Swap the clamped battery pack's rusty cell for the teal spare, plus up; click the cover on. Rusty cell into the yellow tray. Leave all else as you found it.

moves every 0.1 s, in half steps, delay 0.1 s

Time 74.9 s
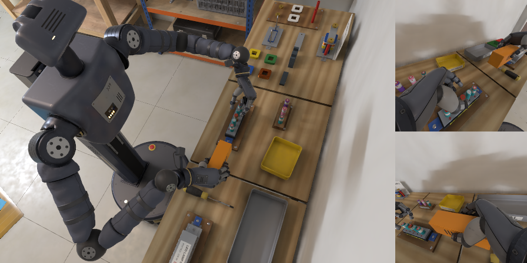C561 R492729343531567568591499459041t516516624i520572625m504571625r488571622l473588609e391718275 L514740405453574453429500571022t515479624i515427626m506457574r490460566l478461560e456718490

L497522501502500501500
L500534500t500494500i500506500
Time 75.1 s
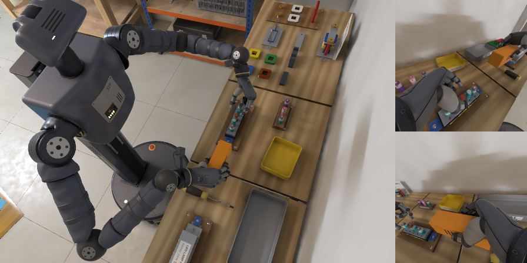C561 R492729343531567568591499459041t516516624i520572625m504571625r488571622l473588609e391718275 L514741405453574453429500571021t515478624i515428626m506457574r490460566l478461560e455718490

L500538500t500495500i500506500
L500534500t500496500i500506500
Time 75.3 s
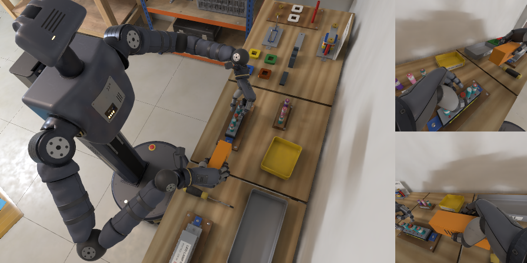C561 R492729343531567568591499459041t516516624i520572625m504571625r488571622l473588609e391718275 L514744405453575453429499571014t515474624i515432626m506457574r490460566l478461560e455719489

L500522500t500496500i500506500
Rt500549480m500486495l499502499 L500512500t500496500i501506500
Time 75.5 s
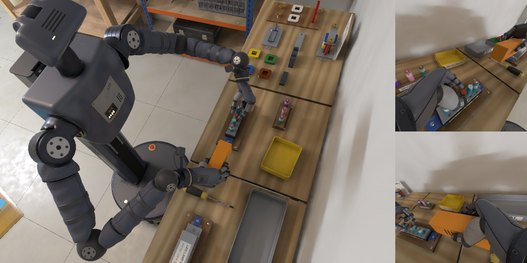C561 R492729343531567568591499459041t516516624i520572625m504571625r488571622l473588609e391718275 L514748405453574453429499571009t515471624i515436626m506457574r490460566l478461560e454721488

Lt499496500i500502500
L499500502t500499499i501503499
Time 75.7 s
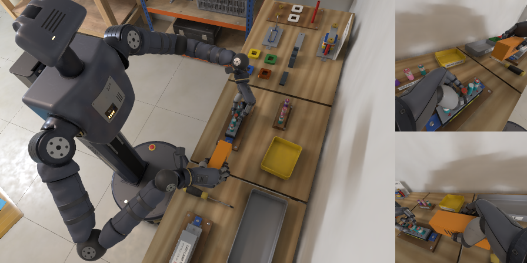C561 R492729343531567568591499459041t516516624i520572625m504571625r488571622l473588609e391718275 L514750405453574453429500571006t515469625i515438626m506457574r490460566l478461560e454721488

Lt501486495i502516494m500500498r500500498l501500498
Lt503473489i505529487m500500497r500500497l501500497
Lt504465483i507537480m500500497r500500497
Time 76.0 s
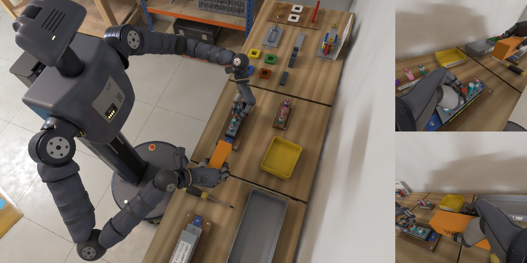C561 R492729343531567568591499459041t516516624i520572625m503571625r488571622l473587610e391718275 L514750405453575453429499571004t515467624i516439626m506456574r490460566l479461559e454721488

Lm500500497r500500497l501500497
Lm500500497r500500497
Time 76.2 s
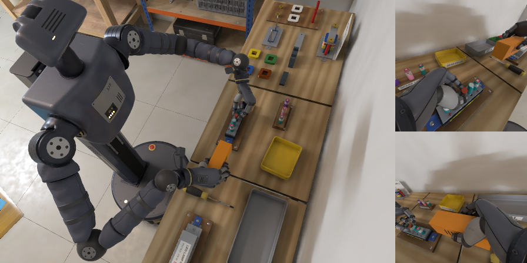C561 R492729343531567568591499459041t515516624i520572625m503571625r488571622l473587610e391718275 L514750405453575453429499571003t515466624i516440625m506456572r490460564l479461557e454721488

Lm500500497r500500497l501499498
Rt499549480i501472491m501486496l499504499 Lt505466483m500500497r500500497l500500498
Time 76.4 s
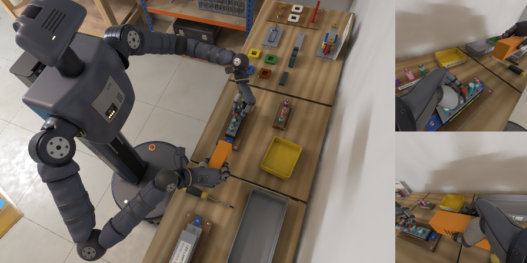C561 R492729343531567568591499459041t515516624i520572625m503571625r488571622l473587610e391718275 L514750405453575453429499570003t515466624i516440625m507456570r490460562l479461556e454721488

hold
L498494499m500500497r500499497l500500498
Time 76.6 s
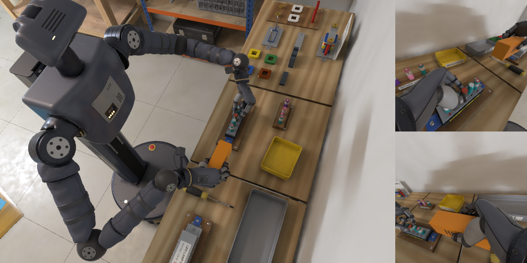C561 R492729343531567568591499459041t515516624i521571625m503571625r488571622l472588610e391718275 L514750405453575453429499570003t515466624i516440625m507456568r490460560l479461554e454721488

Ri498475491r500493499 L498490499
L500478500m500500497l500499498
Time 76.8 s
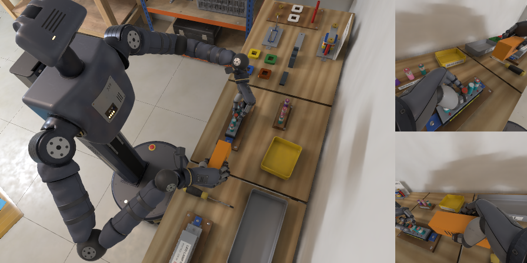C561 R492729343531567568591499459041t514515624i522570625m504571625r488572622l472591609e391718275 L514750405453575453429499570003t515466624i516440625m507456567r490460559l479461553e454721488

L500464500
L500454500m500499498r499499499l500499499
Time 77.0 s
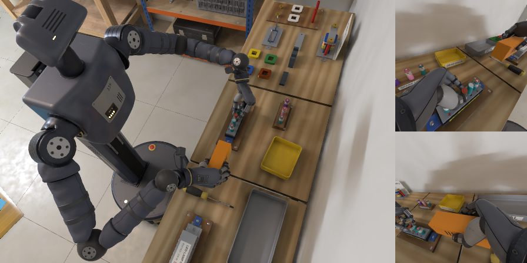C561 R492729343531567568591499459041t513515624i521571625m504571626r487572622l472592608e391719275 L514749405452575453429499571003t514466624i516440625m507456565r490459557l479460552e454721488

R496498500 L502450501
L502464501
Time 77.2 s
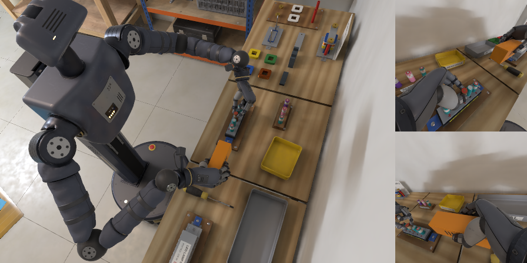C561 R492729343531567568591499459041t513515624i520571625m503571626r487572622l472592608e391718275 L514745405452575453429499571003t514466624i516440625m507456564r490459557l479460551e455719489

Lr500498499l500499500
Rt503550480i500474491l501500500
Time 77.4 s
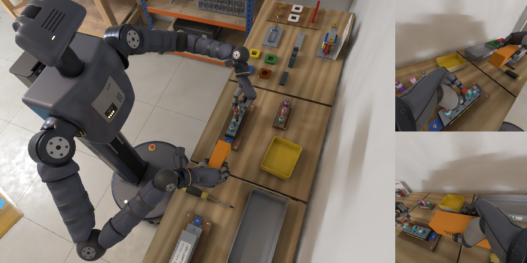C561 R492729343531567568591499459041t513515624i520571625m503571626r487572622l472592608e391718275 L514740405453575453429500570003t514466624i516440625m507455563r490459557l478459551e456718490

hold
L498498499
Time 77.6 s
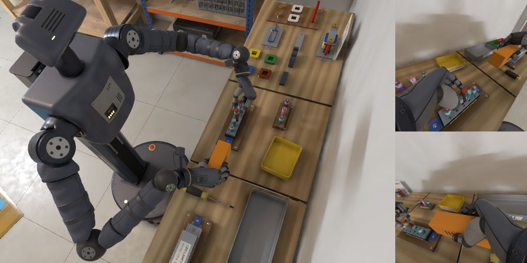C561 R492729343531567568591499459041t513515624i521571625m503571626r487572622l472592608e391718275 L514740406453575453429500571003t514466624i516440625m507455563r490457556l478459551e456718490

L501482498
L508466495500498500500
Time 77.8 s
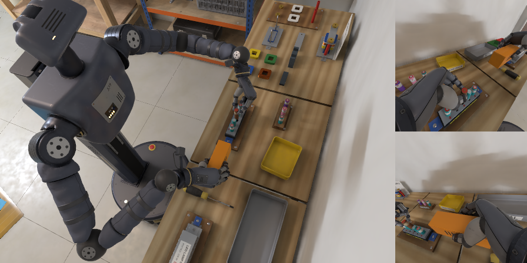C561 R492729343531567568591499459041t513515624i521571625m504571626r487572622l472592608e391718275 L514740405453574453429499571003t514466624i516440625m507455563r490457556l478458551e456718490

L533460480500490500500t507466483
L558462463500484500500
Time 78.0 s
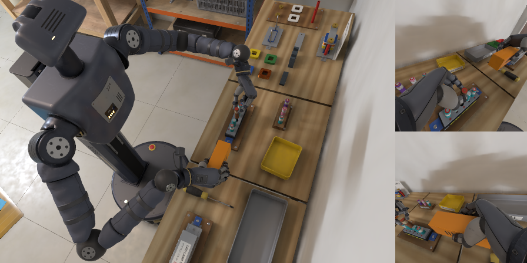C561 R492729343531567568591499459041t513515624i521571625m504571626r487572622l472592608e391718275 L515736405453574453429499570003t514466624i516440625m507455563r490457556l478458551e457717490

L568478443502480501500
L567496428502478501500
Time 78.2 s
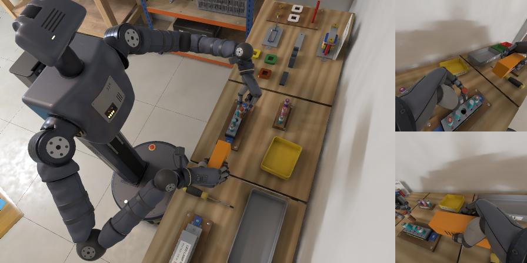C561 R492729343531567568591499459041t513515624i521571625m504571626r487572622l472592608e391718275 L521732401456575450425499566003t515466624i516440625m507455563r490457556l478458551e462716486

L563506424502476501500
L561508422502476501500
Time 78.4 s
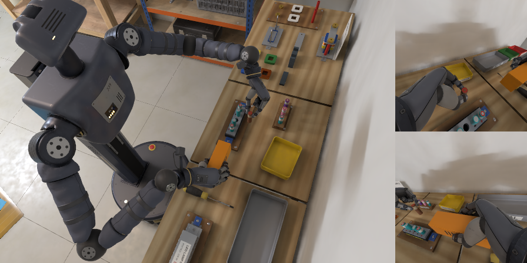C561 R492729343531567568591499459041t513515624i521571625m504571626r487572622l472592608e391719275 L529731393459575447420498560003t516466624i516440625m507455563r490457556l478458551e467717479

L563508424500478500500
L564508422500478500500
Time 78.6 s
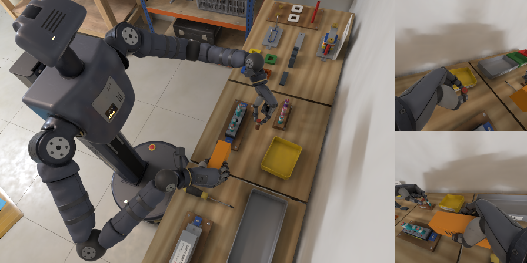C561 R492729343531567568591499459041t513515624i521571625m504571626r487572622l472592608e391719275 L536732385463575444415497552003t516466624i516440625m507455563r490457556l478458551e471717471

L563514424503476499500
Rt504550480 L558524428503474499500
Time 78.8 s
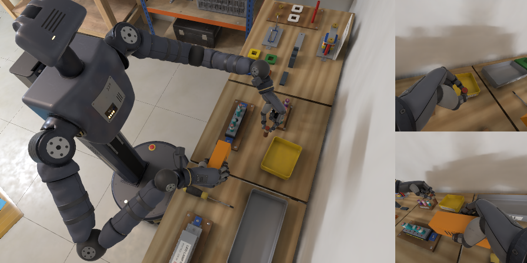C561 R492729343531567568591499459041t513515624i521571625m504571626r487572622l472592608e391718275 L543733376467574442411497546003t516466624i516440625m507455563r490457556l478458551e475717462

L548550440502474501500
L536574456500474500500
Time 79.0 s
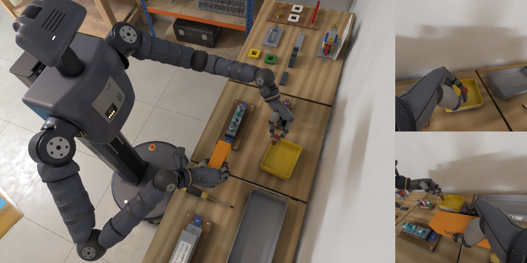C561 R492729343531567568591499459041t514515624i521571625m504571626r487572622l472592608e391718275 L550735368473575440407496537003t516466624i516440625m507455563r490457556l478458551e478716454

L520580475500478500500
L510574487503484499500
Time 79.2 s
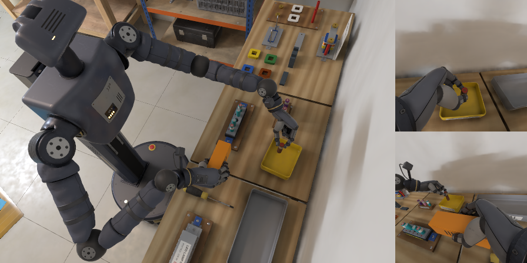C561 R492729343531567568591499459041t514515624i521571625m504571626r487572622l472592608e391719275 L555743363478575437404496528003t516466624i516440625m507455563r490457556l478458551e478717448

L503554495501490498500
L500530500
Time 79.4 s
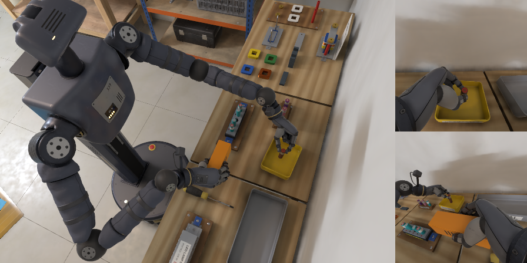C561 R492729343531567568591499459041t514515624i521571625m504571626r487572622l472592608e391718275 L556752361482575437402495522003t516466624i516440625m507455563r490457556l478458551e476720444

L499514502
L499506502
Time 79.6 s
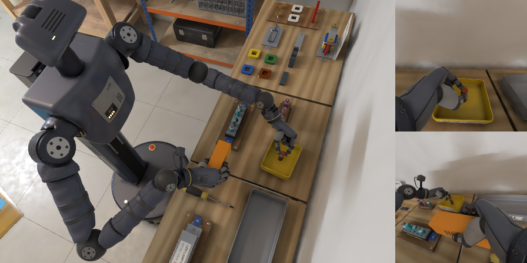C561 R492729343531567568591499459041t514515624i521571625m504571626r487572622l472592608e391718275 L556754361483575436402496521003t516466624i516440625m507455563r490457556l478458551e475721444

L499506502502500501500
hold
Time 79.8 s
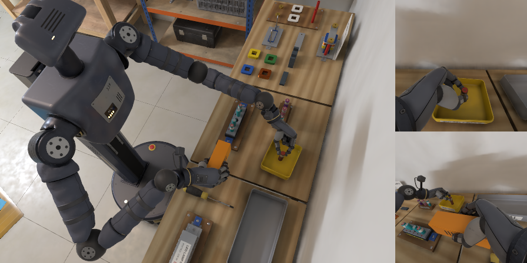C561 R492729343531567568591499459041t514515624i521571625m504571626r487572622l472592608e391718275 L556754361484575436402496521003t517466624i516441625m507455563r490457556l478458551e475721444

L498510499t504474489i504528487
L498508499t501491497i501510497
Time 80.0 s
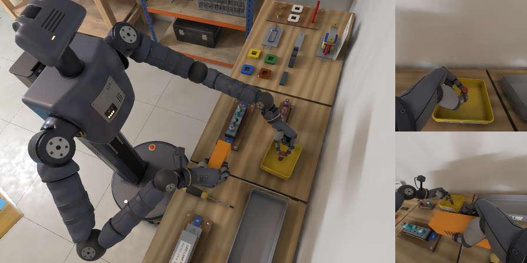C561 R492729343531567568591499459041t514515624i521571625m504571626r487572622l472592608e391718275 L556754361484575436402496521003t517466624i517441625m507455563r490457556l478458551e475721444

Lt499501500i499499500
Lt499502500i499498500
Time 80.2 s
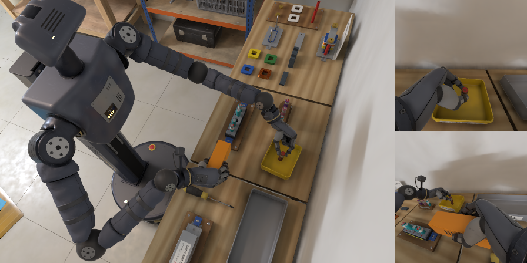C561 R492729343531567568591499459041t514515624i521571625m504571626r487572622l472592608e391718275 L556755361484575436402496521005t517467624i517440626m507455563r490457556l478458551e475721444

L499504502t500502500i500497500
L500484500t500503500i500496500
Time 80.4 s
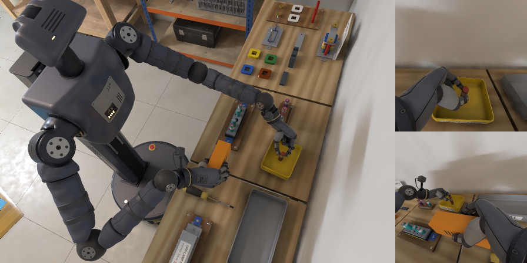C561 R492729343531567568591499459041t514515624i521571625m504571626r487572622l472592608e391718275 L556755361483575436402496521007t517469624i516438626m507455563r490457556l478458551e475721444

Rt505550480m501487496 L501462503t499511500i500489500m500502503r500502504l500501501
L501440514507502497500t498511500i499489500m500502507r500501503l501502505
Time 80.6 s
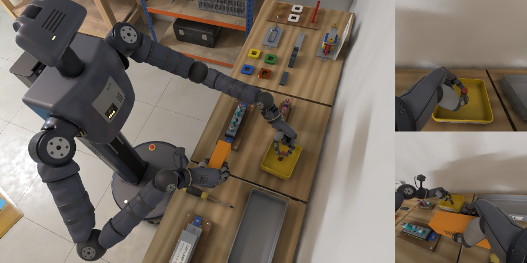C561 R492729343531567568591499459041t514515624i521571625m504571626r487572622l472592608e391719275 L556753361483575436402496521010t517471624i516435626m507455563r490457556l478458551e475721444

L502432527515504495500t499508500m500501509r500502506l500501504
L506452544521508492500r500500504l500501502
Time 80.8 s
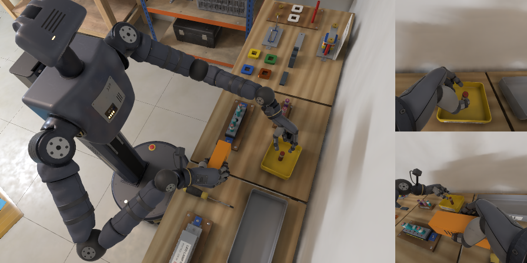C561 R492729343531567568591499459041t515515624i521571625m504571626r487571622l472592608e391718275 L556746363484578439402496521022t516479624i516427626m507457568r490458559l478460554e477719446

L506478555528510489500m500499504r500500504l500500502
L506494562531510488500r500500502
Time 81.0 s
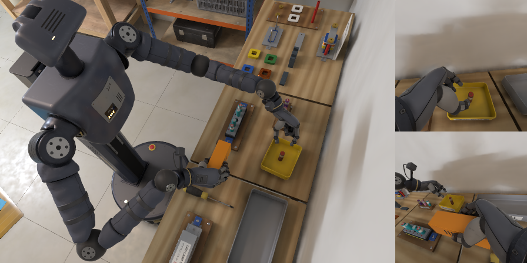C561 R492729343531567568591499459041t515515624i521571625m504571626r487571622l472592608e391718275 L557742369485584447403498524024t515480624i515426626m507457572r490459562l478460555e479716449

L508496561532512489500r500500502
L508498561532512489500r500500502l501500502
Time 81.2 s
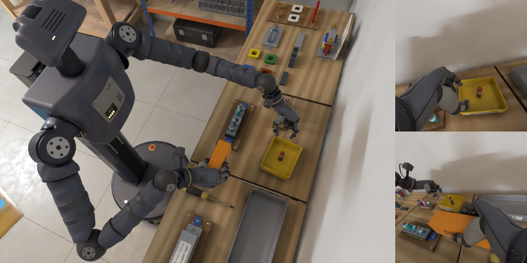C561 R492729343531567568591499459041t515515624i521571625m504571626r487571622l472592608e391718275 L558742376487590458404499528025t515481624i515426626m507456573r490459564l478460557e480714453

L508498561531510488500
L508498561531510488500r500501501e507476535
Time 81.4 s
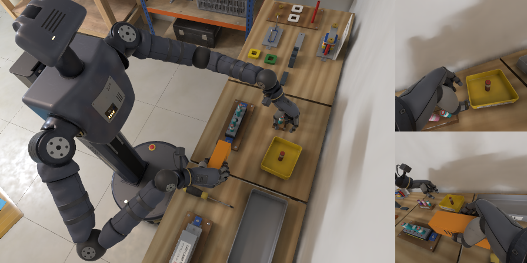C561 R492729343531567568591499459041t515515624i521571625m504571626r487571622l472592608e391718275 L559742383490595470405500532025t515481624i515426626m507456574r490459565l479460558e481712456

L508500561531510488500l500500501
L506502560531510488500
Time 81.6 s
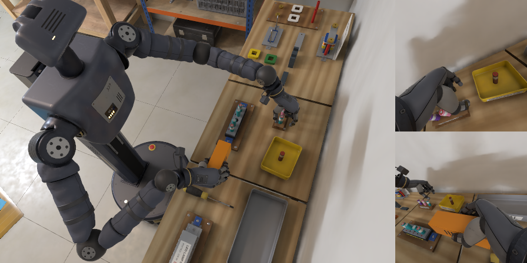C561 R492729343531567568591499459041t515515624i521571625m504571626r487571622l472592608e391718275 L560742392494599485407500536025t515481624i515426626m507456574r490460566l479460559e481708462

L504504554528510489500
L503514537520506494500
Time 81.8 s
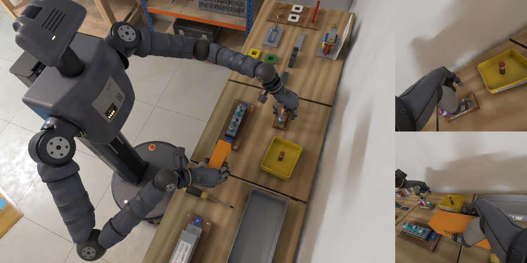C561 R492729343531567568591499459041t515515624i521571625m504571626r487571622l472592608e391718275 L561742397497600493408500539025t515481624i515426626m507456574r490460566l478460559e481707463

L501524517511502497500
L500518507
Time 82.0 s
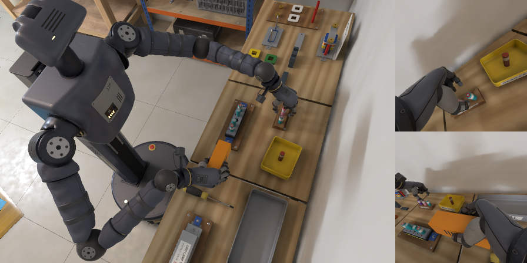C561 R492729343531567568591499459041t515515624i521571625m504571626r487571622l472592608e391718275 L561744401499600500409499540025t515481624i515426626m507456574r490460566l478460559e481707465

L500506500
hold
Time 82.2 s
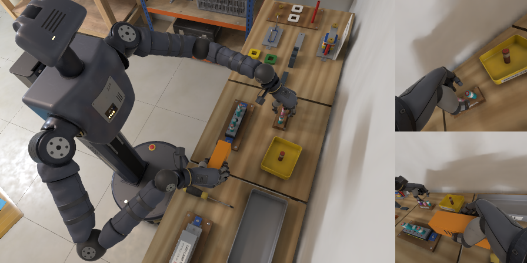C561 R492729343531567568591499459041t515515624i521571625m504571626r487571622l472592608e391718275 L561746401499600501409499541025t515481624i515426626m507456574r490460566l478460559e481707465

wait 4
L501498498
hold
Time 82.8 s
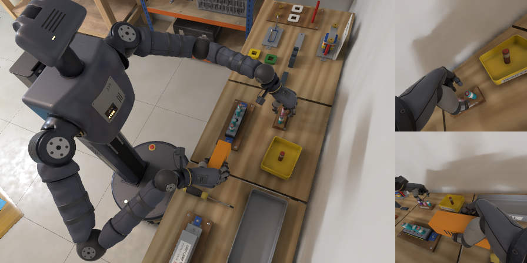C561 R492729343531567568591499459041t515515624i521571625m504571626r487571622l472592608e391718275 L561746401499600500409499540025t515481624i515426626m507456574r490460566l478460559e481707465

hold
hold
